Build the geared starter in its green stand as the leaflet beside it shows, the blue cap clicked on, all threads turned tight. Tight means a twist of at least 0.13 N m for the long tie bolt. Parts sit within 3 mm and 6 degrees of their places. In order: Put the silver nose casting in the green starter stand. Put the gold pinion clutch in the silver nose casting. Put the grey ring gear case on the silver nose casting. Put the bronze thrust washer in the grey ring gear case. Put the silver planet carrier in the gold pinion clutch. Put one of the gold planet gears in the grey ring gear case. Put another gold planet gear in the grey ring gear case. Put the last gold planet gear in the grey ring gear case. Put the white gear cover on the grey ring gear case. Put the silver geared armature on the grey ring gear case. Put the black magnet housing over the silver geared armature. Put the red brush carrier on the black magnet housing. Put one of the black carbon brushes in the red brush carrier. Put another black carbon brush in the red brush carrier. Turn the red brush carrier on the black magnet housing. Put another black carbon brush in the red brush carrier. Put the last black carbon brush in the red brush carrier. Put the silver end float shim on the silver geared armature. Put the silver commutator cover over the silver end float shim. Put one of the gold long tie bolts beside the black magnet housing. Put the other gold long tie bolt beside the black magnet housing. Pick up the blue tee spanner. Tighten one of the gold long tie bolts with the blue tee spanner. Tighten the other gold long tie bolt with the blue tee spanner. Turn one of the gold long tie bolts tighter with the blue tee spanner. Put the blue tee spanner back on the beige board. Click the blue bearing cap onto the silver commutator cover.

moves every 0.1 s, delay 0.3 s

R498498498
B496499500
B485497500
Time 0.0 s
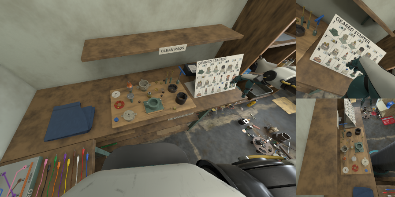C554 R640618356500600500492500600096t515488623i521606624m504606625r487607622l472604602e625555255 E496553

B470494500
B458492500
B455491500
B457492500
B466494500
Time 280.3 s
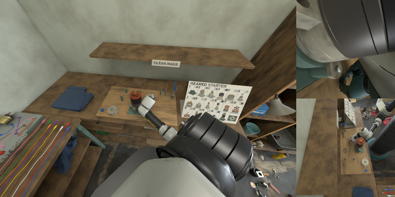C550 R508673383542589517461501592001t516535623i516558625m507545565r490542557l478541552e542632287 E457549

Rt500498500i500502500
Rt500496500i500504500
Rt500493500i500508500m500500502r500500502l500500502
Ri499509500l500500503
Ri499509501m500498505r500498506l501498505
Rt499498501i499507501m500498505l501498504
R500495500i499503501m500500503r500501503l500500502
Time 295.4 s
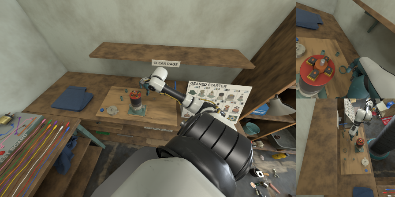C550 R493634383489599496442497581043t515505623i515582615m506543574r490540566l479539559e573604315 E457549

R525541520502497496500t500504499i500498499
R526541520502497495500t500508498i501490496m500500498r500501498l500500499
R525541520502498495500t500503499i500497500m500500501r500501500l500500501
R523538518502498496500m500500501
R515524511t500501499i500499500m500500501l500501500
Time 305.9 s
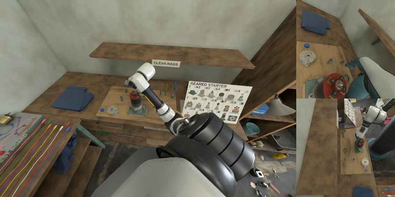C550 R477619371498600502436498577096t515488623i523604625m506606625r490540566l479539559e537623310 E457549

R452516487500469499500
R455522489500468499500
R460527492500469500500
R463530494500469500500
R466535496501470500500
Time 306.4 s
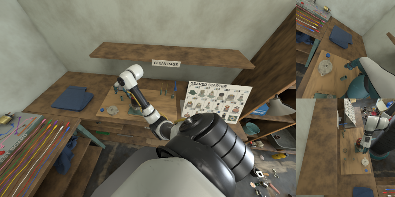C550 R455624364499600500408499538096t515490624i524600626m506603625r490540566l479539559e515624306 E457549

R469537498501472500500
R474540501501473500500
R478541504501475500500
R482539504500478500500
R485535503500481500500
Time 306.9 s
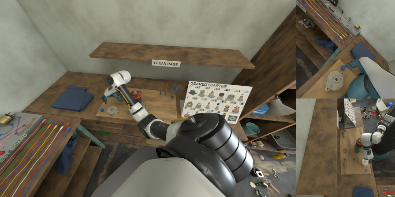C550 R435643362500600500402500482096t515490624i523600626m506603625r490540566l479539559e498617307 E457549

R489528502501485500500
R494515501501491500500
hold
hold
R501499498
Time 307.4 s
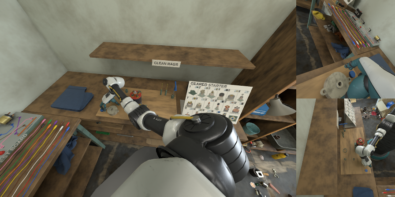C550 R427661364501600500413500452096t515490624i523600626m506603625r490540566l479539559e490607313 E457549

hold
R500500498
R499507498
R499517498500501500500
R499519499
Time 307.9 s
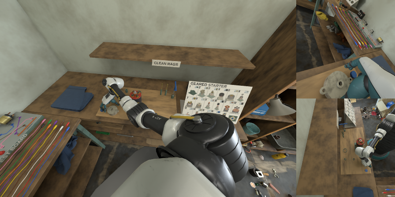C550 R427662365501600500414501449096t515490624i523600626m506603625r490540566l479539559e489606314 E457549

R500516499
R500508499
hold
hold
hold
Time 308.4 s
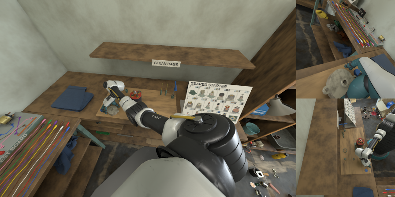C550 R426669365501600500413500450096t515490624i523600626m506603625r490540566l479539559e488604315 E457549

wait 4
Rt500507500i500499499m500495500
Ri500499499
Rt500506500i500500499m500495500
Rt500506500i501503498m500495500
Rt499507500i501504498m500495500
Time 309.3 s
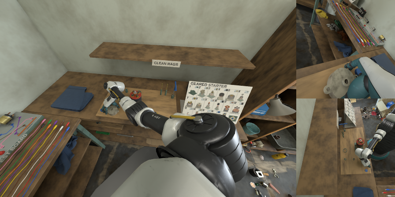C550 R427670364501600500413500450089t515495624i523597627m506600625r490540566l479539559e488604315 E457549

Rt499502500i501505498m500495500
Ri500509497m500495500
Rt500505500i500507498m500499500
Rt501518501i499500500m500494500r500500498l500500499
Rt501529499i500492502m500489500r500500497l500500497
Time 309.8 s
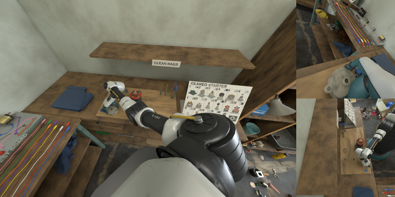C550 R427670364500600500413500450080t515500624i524597627m506593625r490540566l479539559e488604315 E457549

R501493498t501532498i500490502m500484499l501500497
R502480498501502500500t501529497m500482498r500500497
R505466499501505500500i499491502m500481498r500500497l501501498
R512457501500510500500l500500498
R519456501500515500500r500500497l500500498
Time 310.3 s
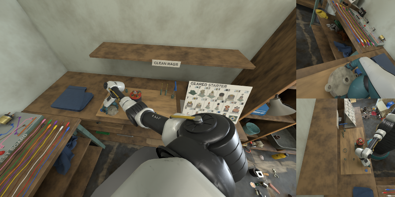C550 R427669364501600500413500450075t515506625i524596627m506595625r490540563l479539557e488604315 E457549

R524453501500519500500l500500498
R527450501500522500500i499492501r500501497l500501498
R528447502500523500500
R529447502500524500500
R531448502500526500500t500530497i499493501m501483498r499501499l500501499
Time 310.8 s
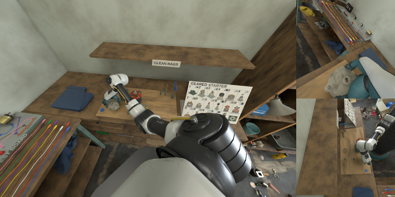C550 R436646365500600501403501476075t516505625i523596627m505594625r491540558l479540553e500616310 E457549

R534451502500528500500
R538453502499532500500
R541457502499535500500t501530497r500501499l500501499
R545464503500538500500
R547472503500539500500
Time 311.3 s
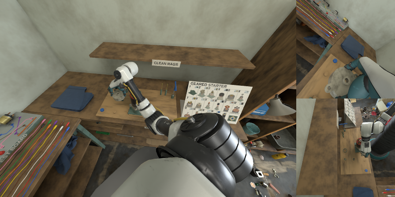C550 R451624367500600501401500517075t515504625i523595627m506594626r490541557l478541552e511619311 E457549

R543486503500535500500
R536500502500530500500
R522505501500519500500
R508502500
hold
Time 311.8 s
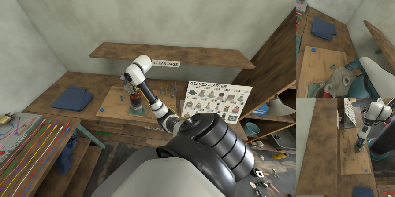C550 R473611369499600501430499572075t515504625i524595627m506594626r490542556l478542551e526620314 E457549

hold
R499499499500500499500
hold
hold
R501498498499501502500t503530497r500501500
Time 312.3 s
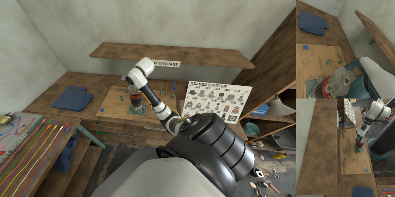C550 R477612370499600500439499579075t515504625i524595627m506594626r490542556l478542551e531621312 E457549

R502500498498502503500
R502508498
R500514498499500501500
R499515498
R499512498
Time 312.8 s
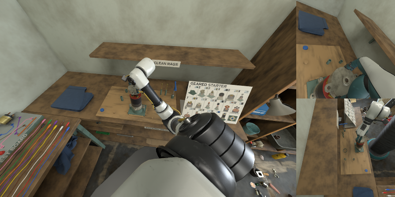C550 R478613370498600499441500581075t516504625i524595627m506594626r490543556l478542551e534621312 E457549

R499509498
R499508498
R499507499
R500507499
Rt500530497
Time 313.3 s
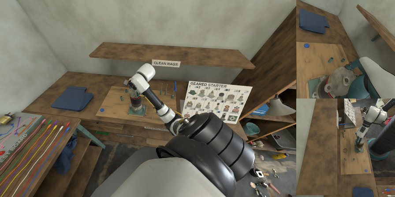C550 R477620369497600498440500580075t516504625i524595627m506594626r490543556l478542551e537623309 E457549

hold
hold
hold
hold
hold
hold
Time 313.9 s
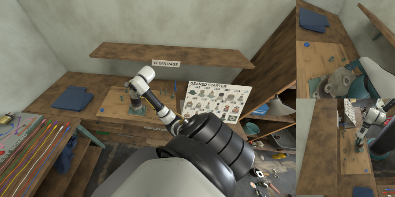C550 R478623369497600498440500580075t515504625i524595627m506593625r490543556l478542551e538624307 E457549

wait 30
R499500499t501526498i498495501m501486499
Rt500511500i499498501m500494500
Rt500499500i500501500m500501500
Rt500497500i500502500m500502500
Rt500495500m500504500
Rt500489500i500504499m500506500r500500503l501498502
Rt500491500i501508498r500499504l500499503
Rt500495500i501509497m500502500r500496505l501498506
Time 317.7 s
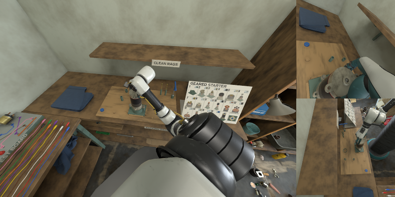C550 R477623369497600498440500580080t515501624i523597627m506596625r490543556l478542551e538624307 E457549

Rr500498505l500499504
R499492499t500501500i500502499r500500504
R499485499i500499500r500501503l500500502
R499480499i500499500r500500502
R499480499r500500502l500500502
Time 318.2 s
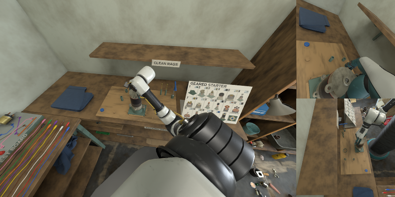C550 R477623369497600498440500580095t515492624i524602625m506601625r490540562l479540556e538624307 E457549

R499486499
Rr500500501
Rl501499501
R499498499
hold
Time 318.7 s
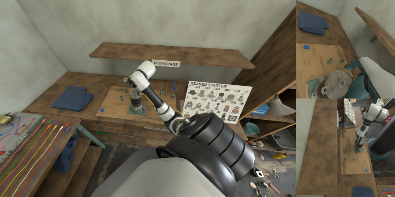C550 R477616369497600498440500580091t515493624i523597627m506601625r490541566l478540559e536622311 E457549

B500499497
B500495485
B499489468
B499483450
B498479439
B498477435
R501498498 B498479440
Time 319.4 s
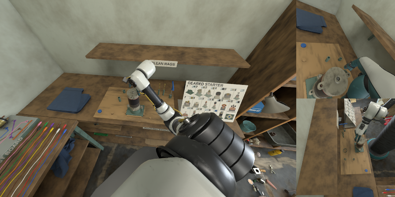C550 R478616370497600498440500580091t515493624i523596627m506601625r490540566l479539560e537622312 E457549

B499483450
B500489466
hold
hold
hold
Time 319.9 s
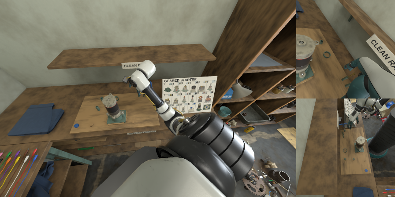C550 R477616369497600498440500580091t515493624i523596627m506601625r490540566l479539560e535622310 E457549

hold
hold
hold
hold
hold
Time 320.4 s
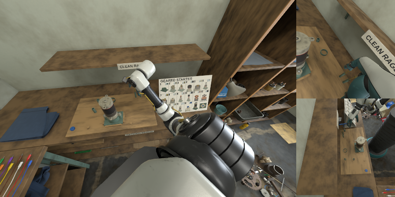C550 R478616369497600498440500580091t515493624i523596627m506601625r490540566l479539560e536622311 E457549

hold
E503500
E521500
R500499499 E550501
E580502
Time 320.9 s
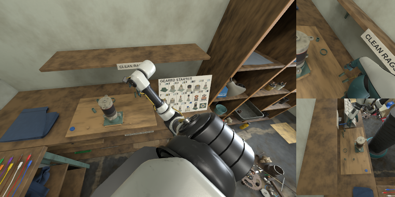C550 R477616369497600498440500580091t515493624i523596627m506601625r490540566l479539560e536622311 E457549

E595502
E588502
E561501
hold
hold
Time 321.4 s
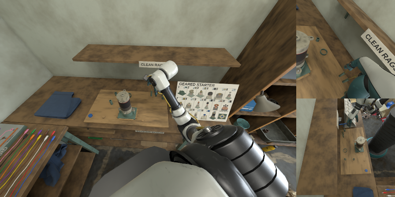C550 R514616371497600499463500593091t515493624i523596627m506601625r490540566l479539560e556622299 E472550

hold
hold
hold
hold
hold
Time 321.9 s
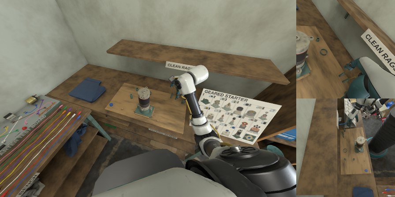C550 R543616365496600500484500599091t515493624i523596627m506601625r490540566l479539560e568621286 E485550

Ri499505498m500495500
Rt500498500i497507498m499476495
Rt500496499i494508497m499452476
Rt500496499i493507497m500453460
Rm502472457
Rm501490473
hold
Rm500499497
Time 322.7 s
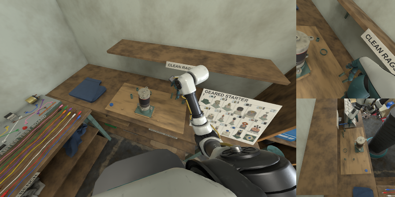C550 R543616365496600500484500599073t515489623i517601625m505553601r490540566l479539560e568621286 E485550

R499499501501499499500t500504501i500497500
R501506514505494489500t500511501i500489500
R503515529511487477500t500515501
R502521537514483469500t500513500i500494499
R504523539515481466500t500511500i500491499
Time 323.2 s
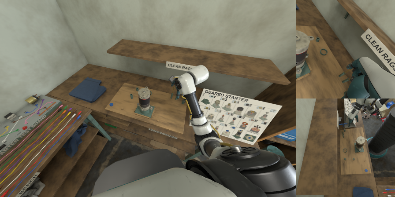C550 R543616366498600501483499598065t515491624i515598626m506543574r490540566l479539560e565622287 E485550

R505523539515481466500t500512500i500488500
R508524538516481467500t500512500i500488500
R508525538516481467500t500511500i500488500
R508524536516482468500t500509500i500488500
R504516525511487478500t500509500i500495500
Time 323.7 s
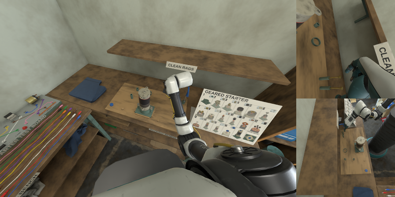C550 R547625383539588526455494589038t515510625i515582625m506543574r490540566l479539560e548627285 E485550

R501507510505494490500t500508500i500495500
Rt501507498i501489497m500500499r500500499l500500499
Rt500502500i500497500m500501500r499500500l500501500
Rt501509498i501491498m500500499r500500499l500500499
R501502499t500502500i500499500m500500501r499500500l500500501
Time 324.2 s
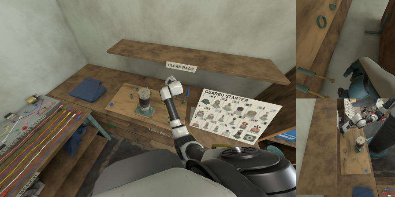C550 R551634399561559553434501575014t515526625i515568626m506543574r490540566l479539560e545628282 E485550

R503511500501499500500t499498501i499503501r500500501
R504518500501498500500t499495501r500500501
R502517499i499504501
R500510499
R498504499i500501500l500500499
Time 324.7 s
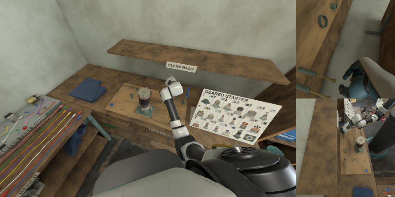C550 R551636399561559554434500575007t516531624i516562625m506543574r490540566l479539560e546628282 E485550

hold
hold
hold
Rt500505500i500495500
hold
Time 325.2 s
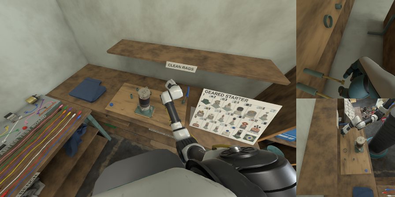C550 R552642399560558555433500574012t515528624i515566626m506543575r490540566l478539560e547629280 E485550

Ri500494500
Rt500504500i501494500
Ri501494500
Rt500504500i501494500
Rt500501500i500497499
Rt501505498i501494497m500500498r500500498l501500499
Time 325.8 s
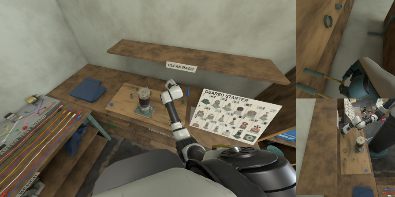C550 R552642399560558555433500574003t515533624i516559626m506543574r490540566l478539559e547629280 E485550

Rt501508497i501492496m500500497r500500497l501500497
Rt501509497m500500497r500500497
R500494499t500509498i501492498m500500497r500500497l501500497
R500485499m500500497r500500497
R500476499m500500497r500500497l500501498
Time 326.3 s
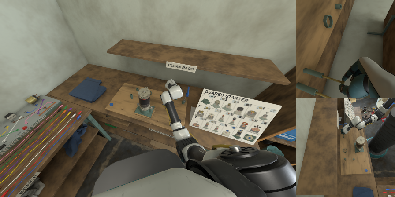C550 R552641399560558555433500574000t515534624i516555625m506543573r490540565l479539558e547629280 E485550

R499473499m500500497r500500497l500500498
R498469499t500505498i501495498m500500497l500500498
R498461498m500500497r500501498l500501499
R492455494500497500500
R481455487500491500500m500501500r500502500
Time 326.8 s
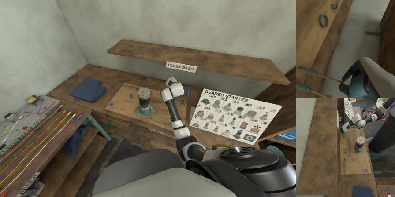C550 R552634399560559555432500574000t515535624i516555626m506544568r490540560l479540554e547628282 E485550

R470458480500486500500
R462459475500483500500
R459462473500482500500t501507498i501494498
R458463473500481500500t501508498i501493498m500500499r499500499
R459463473500480500500t501509497i501491497m500500498r499501498l500501499
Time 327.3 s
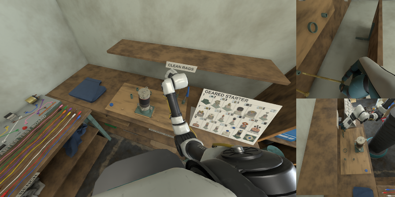C550 R543613394552558563423500564001t515534624i516556625m506545566r490542559l479541553e543627286 E485550

R459464473499480500500t501510497i501490497m500500497l500501498
R459466473499479500500t501511497i502489496r500501498
R461470474499479500500
R464474474500479500500
R468478475500479501500
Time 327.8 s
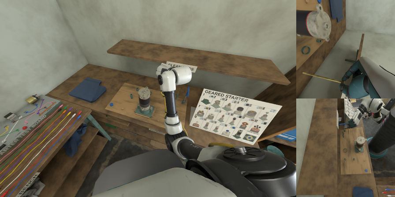C550 R523595381529558576406500535000t515535624i516555626m506545564r490543557l478542552e529624289 E485550

R471482476499479501500
R473485477499478500500
R475489478499479500500
R477493479500479500500
R479496479499479500500
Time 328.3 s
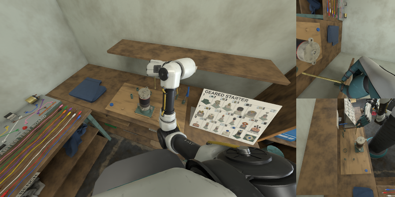C550 R506584369500558581400500500000t515535624i516555625m506545563r490543556l478542551e525620294 E485550

R480497480499478500500
R481501481499479501500
R482509483499481501500
R486513487499486501500
R491508493t502510497i501492497r500500499
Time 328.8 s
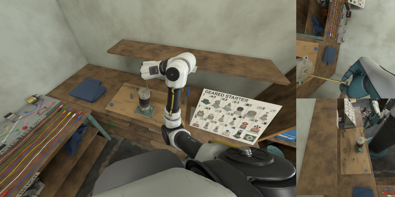C550 R495581360474558577406501467000t515535624i516555625m506545563r490543556l478542551e531619297 E485550

R496502497500497500500t501506498i500495498
R498499499500499500500t501505499i500496499m500500501r500500501l500500501
Rm500500502r500499502l501499502
Rm500499503r500499502
R497499496r500499502
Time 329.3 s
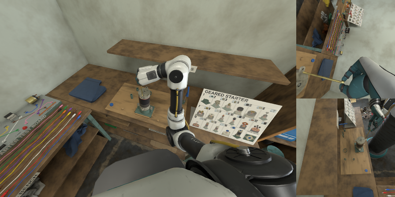C550 R489585355459558570414500449000t515535624i516555625m506545563r490543556l478542551e536621295 E485550

R494500494
R494500494
hold
R499499498
hold
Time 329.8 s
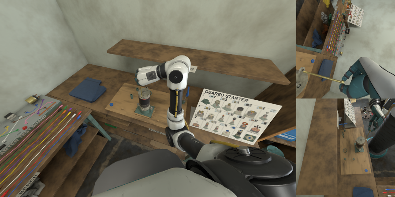C550 R489585354458558570414500449000t515535624i516556626m506544566r490542559l479541553e534621294 E485550

hold
R500498499
R501498499
hold
hold
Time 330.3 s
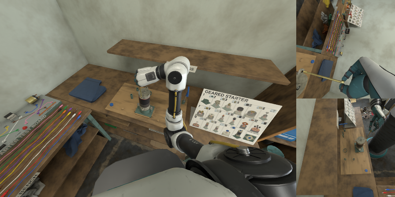C550 R488586353458558570414500449000t515535624i516556626m506544566r490541559l479541553e533621294 E485550

hold
R498499499
hold
R498501499
R498502499
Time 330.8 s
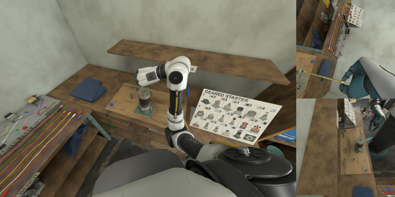C550 R489586353458558570414500449000t515535624i516556626m506544566r490541559l479541553e534621294 E485550

R499502499
R499501499
hold
hold
R499499498
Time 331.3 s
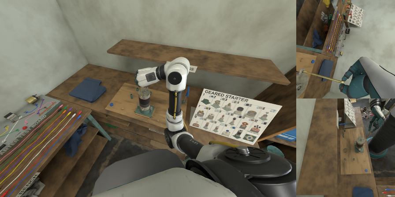C550 R488587353459558570414500449000t515535624i516556626m506544566r490541559l479541553e534622293 E485550

hold
hold
hold
R499496499
R499494499
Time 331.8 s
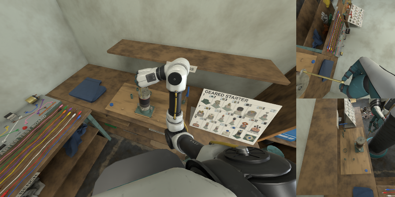C550 R489587353459558570414500449000t515535624i516556626m506544566r490541559l479541553e534622293 E485550

R498493499
R498493499
hold
hold
hold
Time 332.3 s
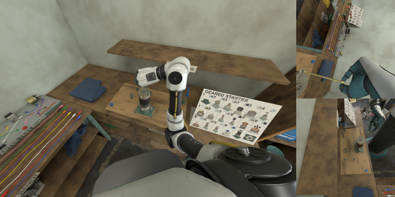C550 R489586353458558570414500449000t515535624i516556626m506544566r490541559l479541553e534622294 E485550

hold
R500500498
R500501498
R500502498
R499502499
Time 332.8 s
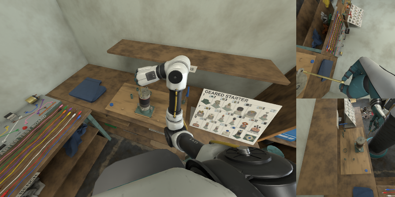C550 R488585353458558570414500449000t515535624i516556626m506544566r490541559l479541553e533621294 E485550

R499502499
R499502499
hold
Rt499505498i501495498l500500501
hold
